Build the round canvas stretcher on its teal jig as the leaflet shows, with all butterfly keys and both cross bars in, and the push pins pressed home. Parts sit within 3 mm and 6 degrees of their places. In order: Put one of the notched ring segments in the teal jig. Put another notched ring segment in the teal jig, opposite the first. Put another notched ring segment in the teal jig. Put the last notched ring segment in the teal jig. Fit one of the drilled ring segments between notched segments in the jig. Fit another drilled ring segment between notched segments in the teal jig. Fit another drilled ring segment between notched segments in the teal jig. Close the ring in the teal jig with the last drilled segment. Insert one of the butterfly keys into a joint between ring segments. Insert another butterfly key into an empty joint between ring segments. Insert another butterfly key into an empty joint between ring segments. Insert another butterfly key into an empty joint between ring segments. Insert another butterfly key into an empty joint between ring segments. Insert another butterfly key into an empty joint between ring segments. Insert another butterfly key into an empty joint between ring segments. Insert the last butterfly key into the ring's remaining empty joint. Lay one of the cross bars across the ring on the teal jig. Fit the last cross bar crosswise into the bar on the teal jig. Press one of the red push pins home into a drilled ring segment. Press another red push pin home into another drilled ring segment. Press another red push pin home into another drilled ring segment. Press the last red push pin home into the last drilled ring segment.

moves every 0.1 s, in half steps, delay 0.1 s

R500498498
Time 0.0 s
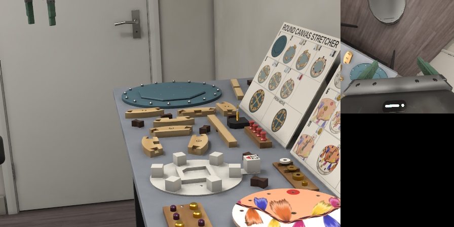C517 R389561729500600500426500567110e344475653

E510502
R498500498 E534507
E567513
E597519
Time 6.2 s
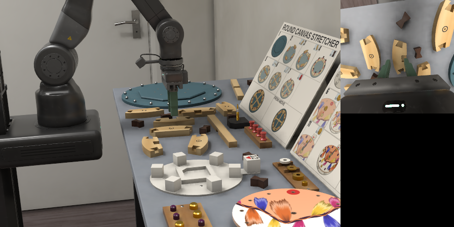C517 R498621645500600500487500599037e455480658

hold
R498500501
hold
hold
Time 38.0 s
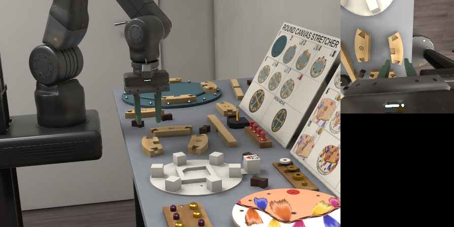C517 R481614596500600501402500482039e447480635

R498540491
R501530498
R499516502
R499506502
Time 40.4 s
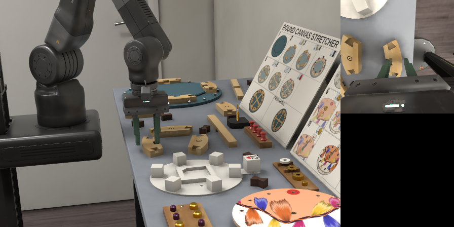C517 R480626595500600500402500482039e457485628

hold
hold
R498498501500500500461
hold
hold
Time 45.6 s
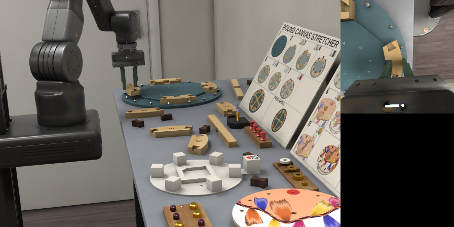C517 R460621732500600500401500484028e430482697

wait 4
R499502496
R499506496
R501508498
R501508498
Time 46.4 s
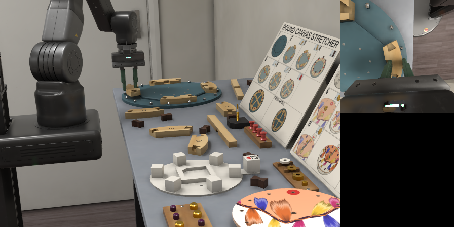C517 R460622732500600500401500484028e430483698

R501508498
R501508498
R501508498
R499508498
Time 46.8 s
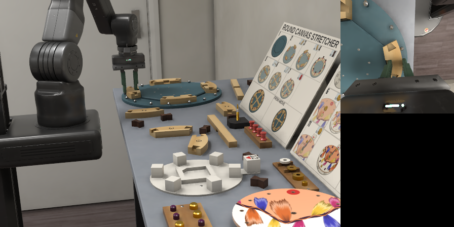C517 R460624732500600500401500484028e431484700

hold
hold
R499502498500500500510
R499502498500500500508
hold
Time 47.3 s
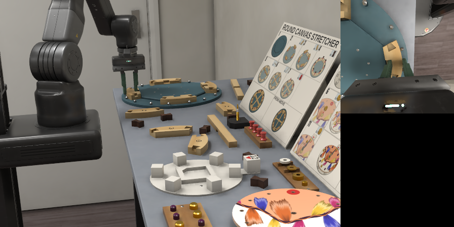C517 R460625732500600500401500484028e431484701

hold
R501500498
hold
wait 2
R501480498
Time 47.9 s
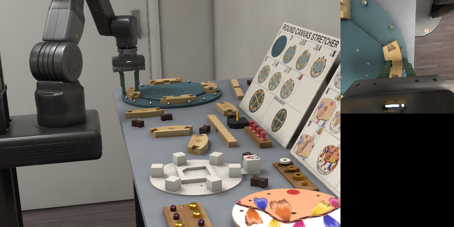C517 R460625732500600500401500484036e431484701

R501458496500502500519
R501442488500504500500
R504440478500508500500
R513460456500518500500
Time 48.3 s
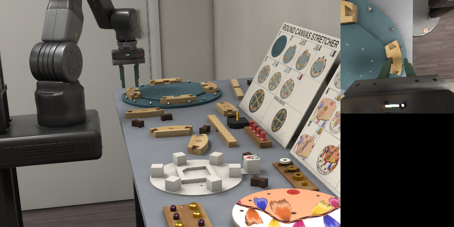C517 R460617731500600500401500486036e428480693

R525486430500530500500
R531498409499540502500
R534500399500544500500
R535500396500544500500
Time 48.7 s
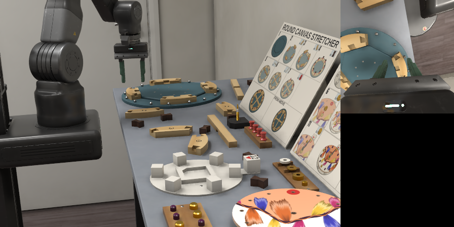C517 R465612717500600500400500507055e428476681

R533500395498544499500
R535500396498546499500
R535500396499546498500
R535500396498544499500
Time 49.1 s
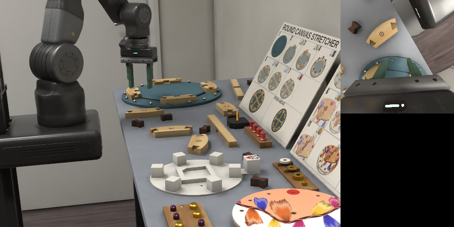C517 R473612694499600501409499541055e430475672

R535500396498544499500
R535500396498546499500
R535500396498546499500
R536500394498544499500
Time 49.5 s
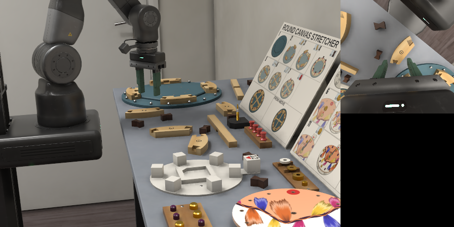C517 R481612669499600501431499573055e434475663

R536500394498544499500
R535500396498546499500
R535500396496546499500
R534500398496544499500
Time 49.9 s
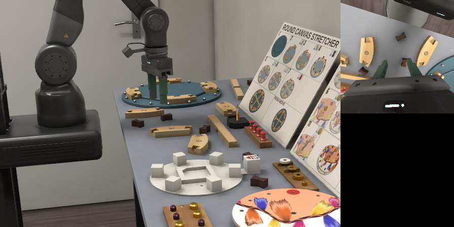C517 R488612648500600501456499590055e440475658

R532502405498540499500
R527512424498532499500
R518522447498522499500
R510534474498512499500
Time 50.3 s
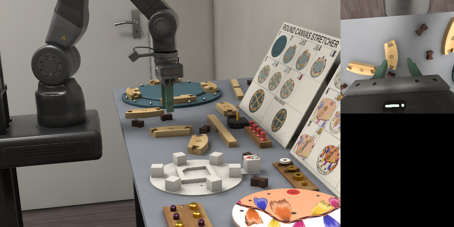C517 R495613628500600501485499599055e448478651

R502540492
R500532500
R500518500
R500508500
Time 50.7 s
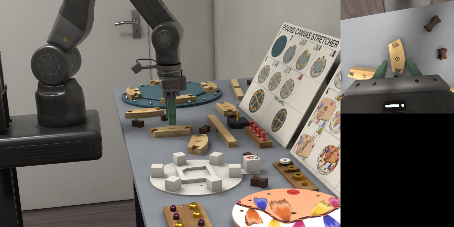C517 R496621625500600500490500600055e457481648

hold
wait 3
R498498501
R497500503
R497500503
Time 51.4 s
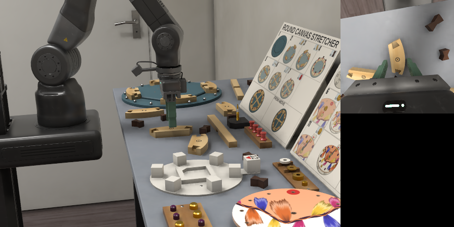C517 R496622625500600500490500599055e458482648

hold
hold
R499506502
R499516502
R498522501
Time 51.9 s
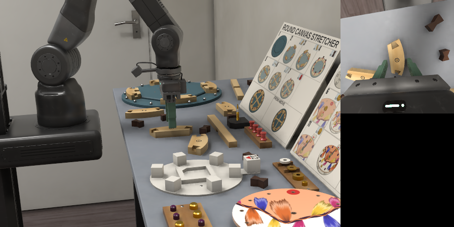C517 R496624625500600500490500599055e460483648

R498522501
R499516502
R499508502
R498502499
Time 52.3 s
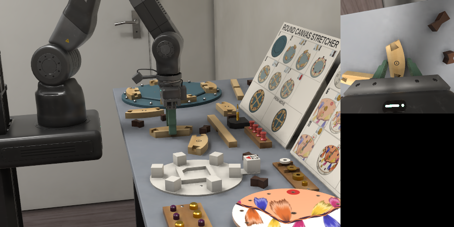C517 R496627625500600500490500599055e463485647

hold
hold
R499500502500500500460
R499500502500500500460
R498498501500500500460
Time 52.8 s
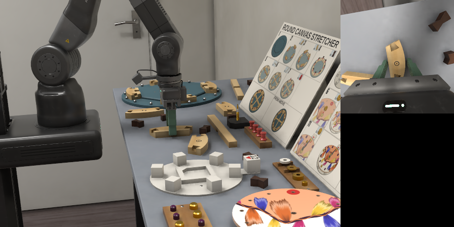C517 R496628625500600500490500599055e464485647

R498498499
hold
R499500502500500500490
R499500502500500500490
R498500499500500500490
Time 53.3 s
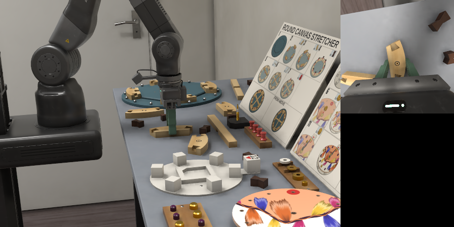C517 R496628625500600500490500599045e464485647

R498500499
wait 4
R498480501
R498458501
R498430506
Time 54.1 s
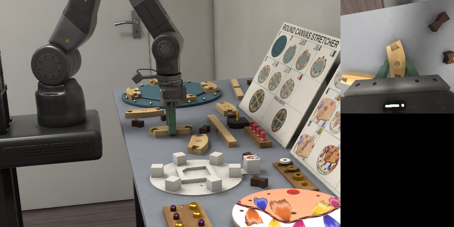C517 R496626625500600500490500600045e462484647

R497416516498498499500
R491436539500492500500
R485470564500488500500
R481492586499486502500
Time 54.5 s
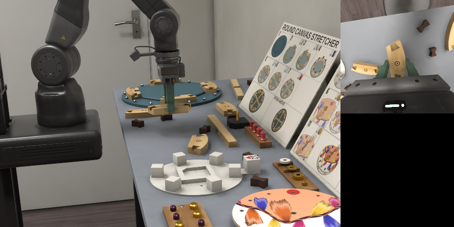C517 R494610631500600500486500599045e443476653

R479498600502482501500
R479500606502480501500
R476500608502480501500
R476500608502480501500
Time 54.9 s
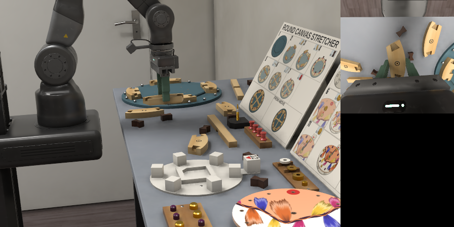C517 R491610650500600499475501597045e439475659

R476500608502480501500
R476500608502480501500
R476500608502480501500
R478500608502480501500
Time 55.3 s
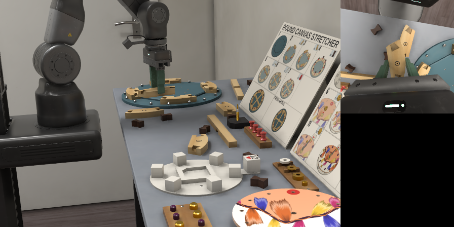C517 R486610674500600499460501592045e434475666

R478500608502480501500
R478500608502482501500
R476500608502482501500
R477502606502480501500
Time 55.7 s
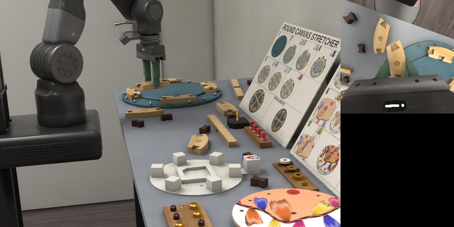C517 R480610701500600499446501584045e433476677

R479500606504480501500
R478500608502480501500
R478500608502480501500
R478500608502480501500
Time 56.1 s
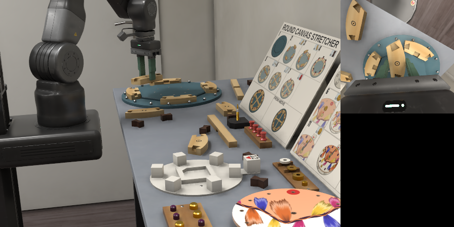C517 R475610725501600499434501575045e433479688

R479500606502480501500
R480502603502482501500
R480502596502482501500
R484510576502486501500
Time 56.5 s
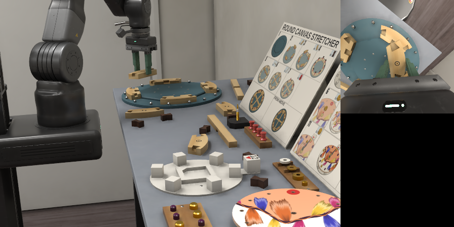C517 R470610748500600500423501564045e432484700

R489520551502490501500
R495532525
R498538508500498500500
R501530498
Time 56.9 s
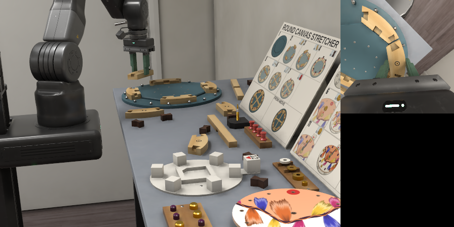C517 R468616758500600500419500559045e433488708

R501516498
R501506498
hold
hold
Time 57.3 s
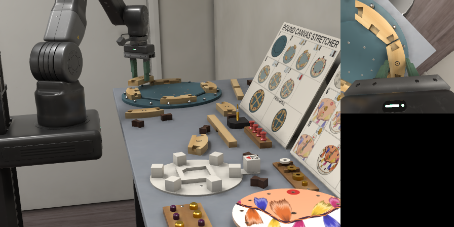C517 R468619758500600500419500559045e434489710

hold
hold
R499498496
hold
R501498496
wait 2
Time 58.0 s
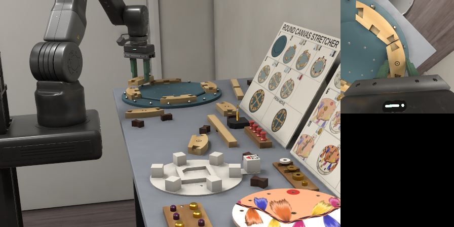C517 R469619758500600500419500559045e434489710

hold
R499500498
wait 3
R498502499
R496504499
R496506499
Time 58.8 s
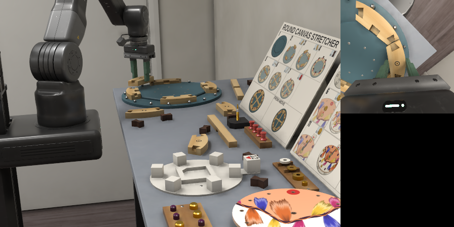C517 R468620758500600500419500559045e434489710

R499508498
R501510498
R501510498
R501512496
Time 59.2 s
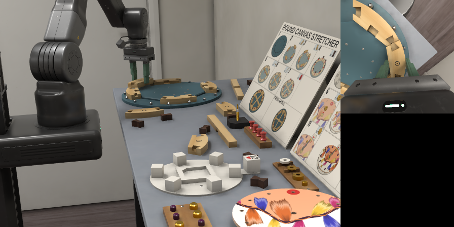C517 R468622758500600500419500559045e434491712

R501514496
R501512498
R501510498
hold
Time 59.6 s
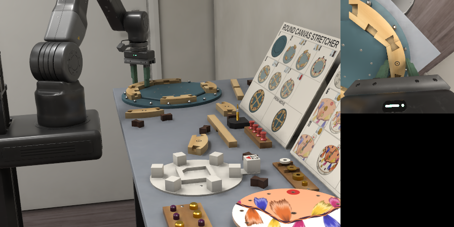C517 R468625758500600500419500559045e435492713

hold
R499502498500500500510
R499502498500500500508
hold
hold
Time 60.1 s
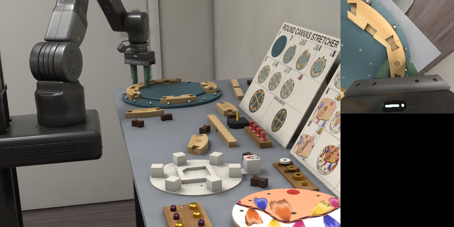C517 R468625758500600500419500559055e435492714

hold
hold
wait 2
R501480498
R501460498
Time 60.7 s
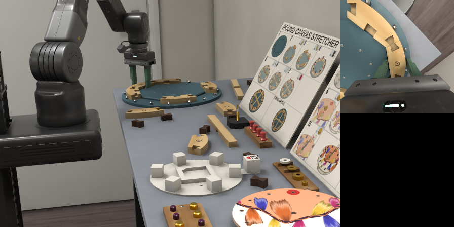C517 R468625758500600500419500559053e435491713

R500442492500502500500
R499436481500504500503
R502456459500512500503
R505484433500518500503
